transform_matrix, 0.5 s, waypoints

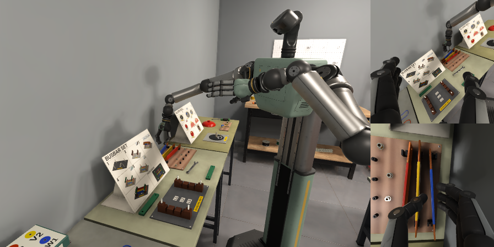R 546 -558 944, 25 18 -95, 84 -53 12, 18, tips 0 -19 145, 23 17 147, 0 17 146, -23 17 146. L 434 46 1381, 37 -85 -37, -88 -21 -42, 126, tips 0 76 145, 23 -74 147, 0 -74 147, -23 -74 147. Base. Camera 906 837 1548, -34 -89 -31, -93 36 1
right matrix: 0.478 0.842 0.250 0.546 0.832 -0.525 0.176 -0.558 0.280 0.123 -0.952 0.944; gripper: 0.018; thumb: 0.000 -0.019 0.145; index: 0.023 0.017 0.147; middle: 0.000 0.017 0.146; ring: -0.023 0.017 0.146
left matrix: -0.278 -0.885 0.374 0.434 -0.487 -0.206 -0.849 0.046 0.828 -0.418 -0.374 1.381; gripper: 0.126; thumb: 0.000 0.076 0.145; index: 0.023 -0.074 0.147; middle: 0.000 -0.074 0.147; ring: -0.023 -0.074 0.147
base: 0.000 0.000 0.000

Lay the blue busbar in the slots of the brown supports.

right matrix: 0.492 0.835 0.244 0.553 0.824 -0.538 0.179 -0.560 0.281 0.113 -0.953 0.879; middle: 0.000 0.017 0.147; ring: -0.023 0.017 0.147
left matrix: -0.279 -0.885 0.374 0.434 -0.485 -0.206 -0.850 0.046 0.829 -0.418 -0.372 1.381
